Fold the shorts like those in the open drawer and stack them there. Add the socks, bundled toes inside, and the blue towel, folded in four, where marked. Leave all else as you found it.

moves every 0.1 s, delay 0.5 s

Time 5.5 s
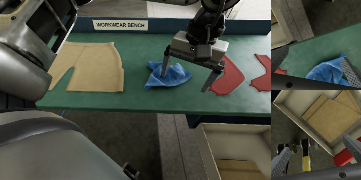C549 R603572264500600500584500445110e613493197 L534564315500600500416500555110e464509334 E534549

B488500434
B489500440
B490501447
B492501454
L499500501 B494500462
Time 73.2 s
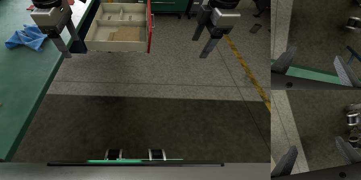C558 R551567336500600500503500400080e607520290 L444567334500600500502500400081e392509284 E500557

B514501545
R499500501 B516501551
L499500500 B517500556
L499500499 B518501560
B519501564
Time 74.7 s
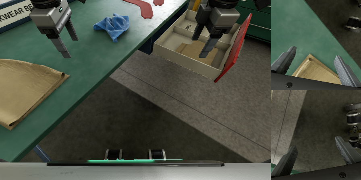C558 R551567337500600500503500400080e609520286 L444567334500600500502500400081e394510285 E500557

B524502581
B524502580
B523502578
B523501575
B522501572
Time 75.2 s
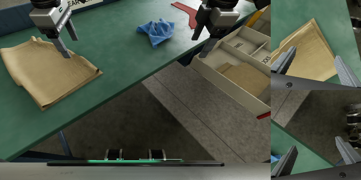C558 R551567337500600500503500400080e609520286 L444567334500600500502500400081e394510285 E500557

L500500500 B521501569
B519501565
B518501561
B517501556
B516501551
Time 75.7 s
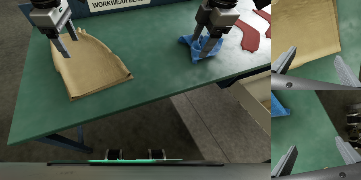C558 R551567337500600500503500400080e608520286 L444567334501600500502500400081e393510285 E500557

R501500499 B514501546
L501500500 B512500540
B510500534
B509500528
B507500522
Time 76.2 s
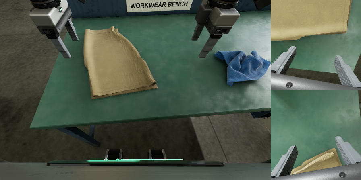C558 R551567337500600500503500400080e608520288 L444567334501600500502500400081e393510285 E500557

B505500515
R501500499 L501499500 B502500509
hold
hold
hold
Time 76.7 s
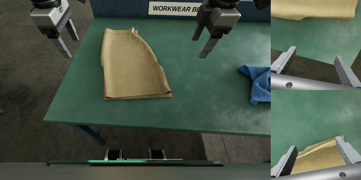C558 R551567336500600500503500400080e607520290 L444567334501600500502500400081e392510283 E500557

hold
hold
R490501507500500501500 L507501507500500499500
R479503516500500502500 L515504514500500498497
R470508523500499502500 L522508521500499498500
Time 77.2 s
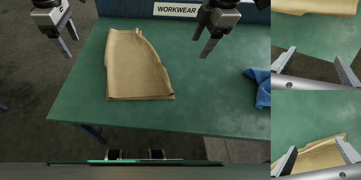C558 R552567336500600500503500400080e607520290 L444567334500600500502500400081e392509284 E500557

R465511525500499503497 L525511524500499497500
R465515525500499504500 L526514523500499496500
R468517523500499504500 L523517521501499496500
R473520520500499503500 L521520519501499497500
R476522517501499503500 L518522515500499497500
R480523513501499504500 L515524511500499496500
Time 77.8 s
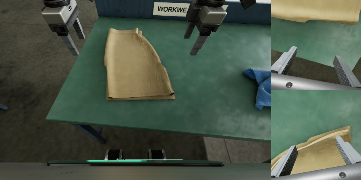C558 R543569342498600500503500400080e600520296 L450569340502600500503500400078e397510289 E500557

R484524509500499504500 L512525509501499496500
R488528507 L510528506
R491532505 L507531504
R493532503 L505532503
R495529502 L503529502
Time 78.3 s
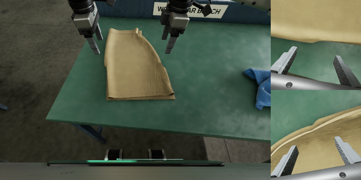C558 R526579354491600499505500400077e584526305 L462579351509600500505499400078e408516298 E500557

R498523501 L502523501e506509503
R500517501 L502517500e504504502
R500509500 L501509500e503503501
hold
L499499500500500500497
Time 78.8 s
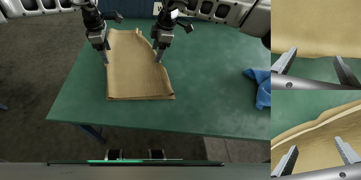C558 R520595357488599499506499400077e578534308 L467595354512599500506500400078e413525301 E500557

L500500500500500500508
L500500500500500500490
hold
L500500500500500500510
hold
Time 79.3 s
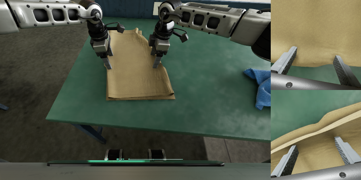C558 R519602357488599499506500400077e576538308 L468602355512599501506500400078e415528302 E500557

L500500500
hold
hold
hold
R500501500 L500501500
R500503500 L500502500
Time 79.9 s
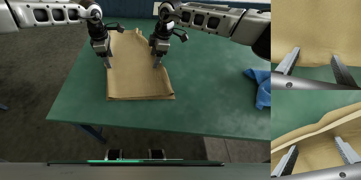C558 R519602357488599499506500400077e576538308 L468602355512599501506500400066e415528302 E500557

R499505500 L500504500
R499505500 L501504500
R500504500 L501504500
R500504500 L500505500
R500505500 L500505500
R499505500500500500497 L500504500
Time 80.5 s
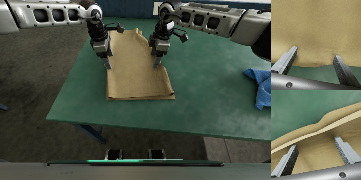C558 R519603357488599499506500400077e576538307 L468603355512599501506500400076e415528302 E500557

R499504500 L500504500
R500504500 L500505500
R500505500 L500505500
R500505500500500500494 L500505500500500500492
hold
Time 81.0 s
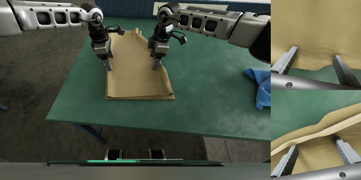C558 R519605357488599499506500400077e576539308 L468605355512599500506500400076e415529303 E500557

L500506500
L500505500
R500505500500500500490 L500505500499501500492
R500504500500500500490
R500505500500500500494 L500505499500500500493
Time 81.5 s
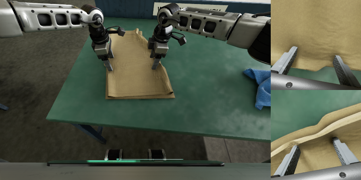C558 R518606358488599500506500400069e575540308 L468606355512599501506500400069e416530303 E500557

hold
L500505499499500500497
L500506500
R501504500499500500492 L500506500500500500494
hold
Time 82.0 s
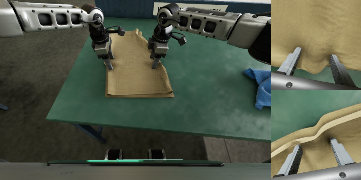C558 R518606358488599500506500400059e576540308 L468606355513599501506500400054e416530303 E500557

R500505501500500500492 L499505499499500501492
hold
R501505500500500500493 L500505499499500500493
hold
R501505500499500500497 L500505499500500500497
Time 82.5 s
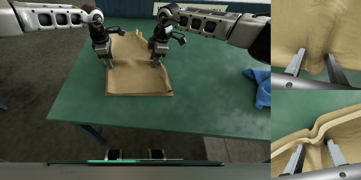C558 R518606358488599499506500400046e575540308 L468606355513599502506501400045e416530303 E500557

hold
R500505500500500499494 L499505500499500500494
hold
R500505500499500500492 L500505499499500500492
hold
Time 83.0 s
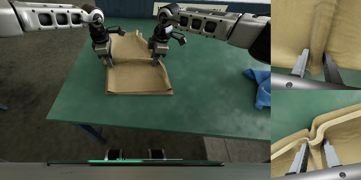C558 R518606358487599500506500400029e576540308 L468606355512599501506501400028e416530303 E500557

R501505499499500500492 L500505499500500500492
hold
R500506499500500500494 L499505499499501500495
R500506499499500500494 L499505499499500500495
R501506499499500499495 L499505499499500500495
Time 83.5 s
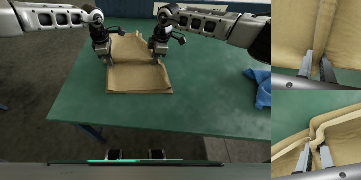C558 R518605358488599500506500400016e575539308 L468606355512599501506500400016e416530303 E500557

R501506499499500499495 L499505499499500501495
R501506499499500500495
hold
hold
hold
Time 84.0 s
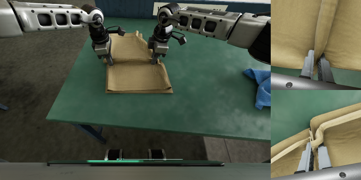C558 R518605358487599500506501400010e575539308 L468606355513599502506501400009e415530303 E500557

hold
R501501499 L499501499
R501496499 L499496499
R501490499 L499489499
R501484499 L500483500
R500481500499501499500 L500481500
R500481501 L500481500
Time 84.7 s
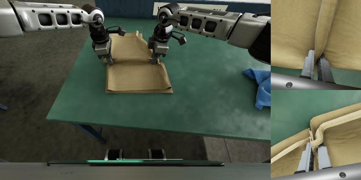C558 R518605358487599500506501400010e576539308 L468605355512599501506501400009e416530303 E500557

R500481500 L500481500
R500481500 L500481500499501499500
R500481500 L499481500
R500481500 L499482500
R501481500 L500481500
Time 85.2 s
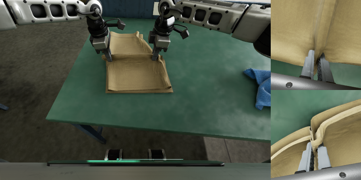C558 R518598357488599499506499400009e576536308 L468598355512599501506500400009e415526302 E500557

R500482500 L500481500
R500484500 L500484500
R500487500 L500487500
R500490500 L500490500
R500492500 L500492500
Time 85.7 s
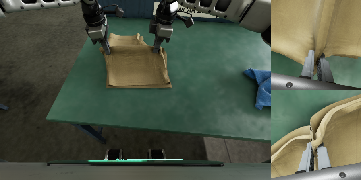C558 R518587357488599499506499400009e577531308 L468588355513599500505499400009e414522301 E500557

hold
hold
hold
hold
hold
